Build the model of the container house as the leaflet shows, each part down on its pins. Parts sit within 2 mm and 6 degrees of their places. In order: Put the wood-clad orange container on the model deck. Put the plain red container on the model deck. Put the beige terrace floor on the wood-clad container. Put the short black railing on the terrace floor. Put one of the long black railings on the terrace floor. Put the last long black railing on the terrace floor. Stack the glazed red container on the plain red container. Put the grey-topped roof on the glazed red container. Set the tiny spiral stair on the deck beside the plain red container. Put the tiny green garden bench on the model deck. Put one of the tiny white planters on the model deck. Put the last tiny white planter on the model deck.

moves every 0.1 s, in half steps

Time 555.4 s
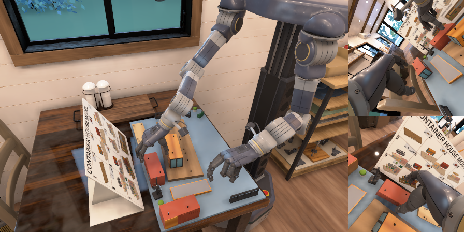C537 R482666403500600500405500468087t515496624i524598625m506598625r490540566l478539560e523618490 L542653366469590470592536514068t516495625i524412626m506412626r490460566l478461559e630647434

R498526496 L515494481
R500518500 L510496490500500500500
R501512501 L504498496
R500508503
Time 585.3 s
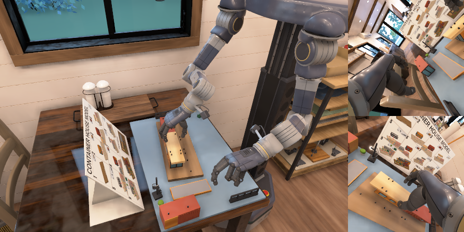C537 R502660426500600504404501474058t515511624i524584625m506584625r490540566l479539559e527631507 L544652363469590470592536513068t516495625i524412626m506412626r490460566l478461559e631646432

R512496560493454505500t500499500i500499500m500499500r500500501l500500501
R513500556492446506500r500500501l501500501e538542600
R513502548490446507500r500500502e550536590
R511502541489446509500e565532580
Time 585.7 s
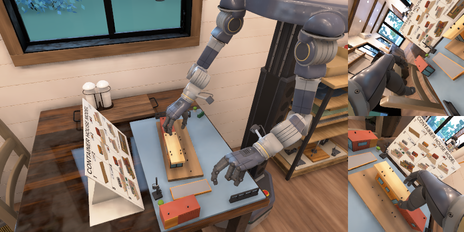C537 R505660438495600497420494440056t515512624i524582625m506583625r490540566l479539560e535640528 L544652363469590470592536513068t516495625i524412626m506412626r490460566l478461559e631646432

R510502536489446512500
R510504536492448514500
R507504537494450516500
R506504535494452516500e579512518
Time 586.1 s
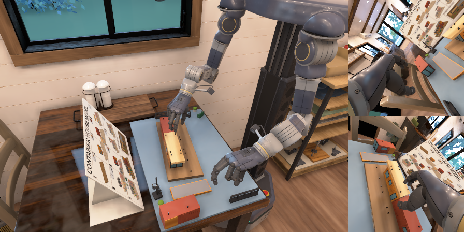C537 R507661445489598487451483415058t515511624i524583625m506583625r490540566l479539560e554645539 L544652363469590470592536513068t516495625i524412626m506412626r490460566l478461559e631646432

R507504534495454517500e560506512
R506502535496452519500e522498529
R506504538499450518500e478484559
R509508541502448518500e453474577
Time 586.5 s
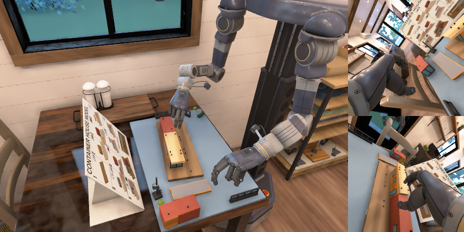C537 R508661451482596478487476404058t515511624i524583625m506583625r490540566l479539560e560645547 L544652363469590470592536513068t516495625i524412626m506412626r490460566l478461559e631646432

R510508539504448520500
R509506538505448521500
R510506536506448520500
R511506535509448517500
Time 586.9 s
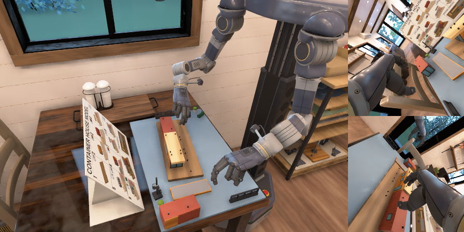C537 R509663459477594473529480406058t515511624i524583625m506583625r490540566l479539560e548637561 L544652363469590470592536513068t516495625i524412626m506412626r490460566l478461559e631646432

R510506534512448517500
R510506534515450516500
R510504534516450515500
R510504534519448512500
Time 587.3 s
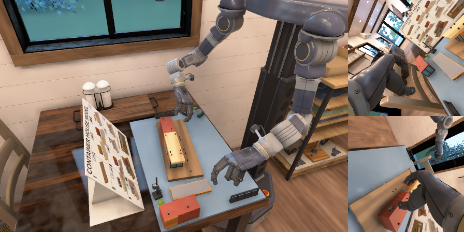C537 R511664466476593474564495424058t515511624i524583625m506583625r490540566l479539560e536630566 L544652363469590470592536513068t516495625i524412626m506412626r490460566l478461559e631646432

R510506534520448511500
R508506532519450509500
R508506532519450506500
R508504532521448503500
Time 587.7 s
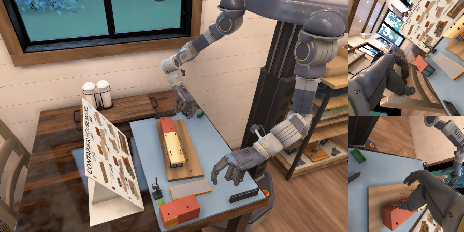C537 R513665474479595478589509454058t515511624i524583625m506583625r490540566l479539560e524622565 L544652363469590470592536513068t516495625i524412626m506412626r490460566l478461559e631646432

R508504532521448503500
R508506532521450501500
R508506532520450499500
R507506531518448498500
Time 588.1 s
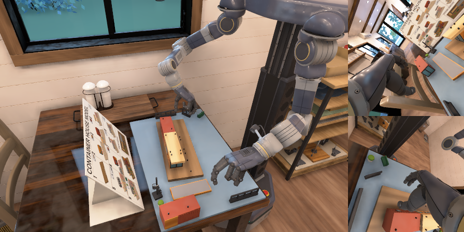C537 R514667481485598486599515494058t515511624i524583625m506583625r490540566l479539560e513615559 L544652363469590470592536513068t516495625i524412626m506412626r490460566l478461559e631646432

R507506531518448495500
R508506532518448495500e463470466
R508506532515446495500e469472469
R508506532512446492500e468462470
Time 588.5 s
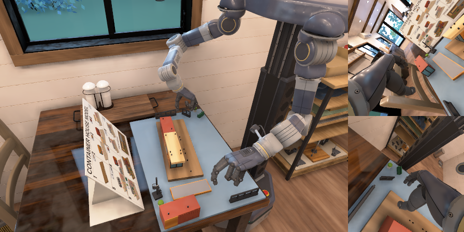C537 R516668488492600494593509536058t515511624i524583625m506583625r490540566l479539560e506609552 L544652363469590470592536513068t516495625i524412626m506412626r490460566l478461559e631646432

R508508535511448494500e465452470
R510512542508446494500e467446477
R513514550507446493500e480462489
R513518553504456496500e495482506
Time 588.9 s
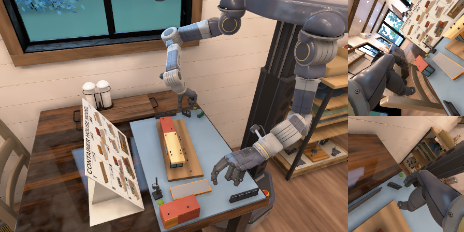C537 R518671498499600499571502570058t515511624i524583625m506583625r490540566l479539560e500599548 L544652363469590470592536513068t516495625i524412626m506412626r490460566l478461559e631646432

R513522550501472499500e503494517
R510520536501486499500
R505514515
R503512503
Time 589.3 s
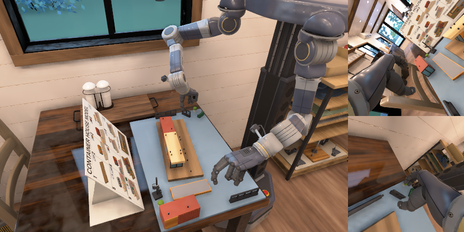C537 R520675505500600500560500580058t515511624i524583625m506583625r490540566l479539560e501598551 L544652364469590470592536513068t516495625i524412626m506412626r490460566l478461559e631646432

R500512500
R500510500
R501508501
hold
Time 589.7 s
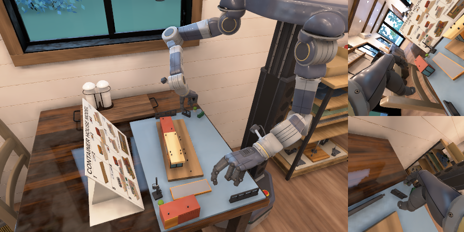C537 R519677505500600500561500579058t515511624i524583625m506583625r490540566l479539560e501599551 L544652363469590470592536513068t516495625i524412626m506412626r490460566l478461559e631646432

hold
R503500500
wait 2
R504500498
hold
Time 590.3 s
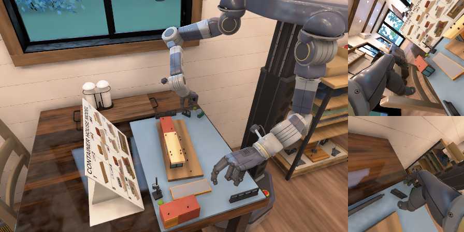C537 R520678505500600500561500579058t515511624i524583625m506583625r490540566l479539560e501600551 L544652363469590470592536513068t516495625i524412626m506412626r490460566l478461559e631646432

hold
R500500500t500502500i500499500m500499500
R501508501t500507500i500495500m500495500
R503518503
R503530503i500495500m500495500
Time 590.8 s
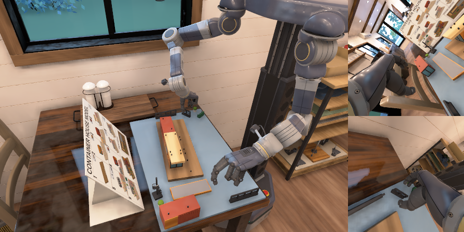C537 R520680505500600500561500579049t515516624i524579625m506579625r490540566l479539560e501601550 L544652363469590470592536513068t516495625i524412626m506412626r490460566l478461559e631646432

R501538501t500504500i500495500m500495500
R501536501t500503500i500495500m500495500
R500528500t500504500i500495500m500495500
R500518500t500504500i500495500m500495500
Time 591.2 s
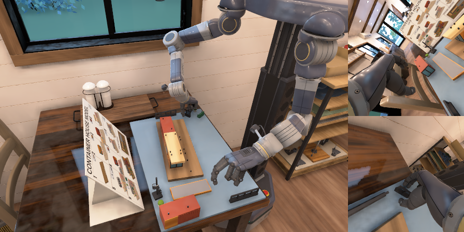C537 R520688505500600500561500579039t515520624i524573625m506574625r490540566l479539560e503604549 L544652363469590470592536513068t516495625i524412626m506412626r490460566l478461559e631646432

R503510500t500504500i500495500m500495500
Rt500504500i500495500m500495500
Rt500504500i500495500m500495500
Rt500504500i500495500m500495500
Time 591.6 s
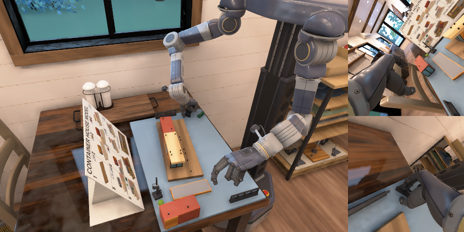C537 R520689505500600500561500579028t515524625i524567625m506567625r490540566l479539560e503605548 L544652363469590470592536513068t516495625i524412626m506412626r490460566l478461559e631646432

Rt500505500i500495500m500495500
Rt500505500i500495500m500495500
Rt500505500i500495500m500495500
Rt500505500i500495500m500495500
